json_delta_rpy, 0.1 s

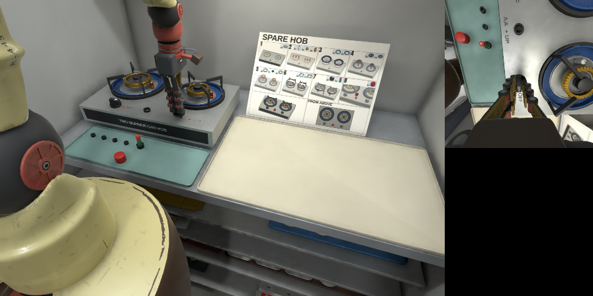R 553 7 932, -1 1 -100, 99 -11 -1, 12. Base. Camera -120 -295 1381, 73 17 -66, 22 -98 -1

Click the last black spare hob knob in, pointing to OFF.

{"arm": {"position": {"x": 0.3, "y": -0.7, "z": -2.6}, "grip": 0.00}}
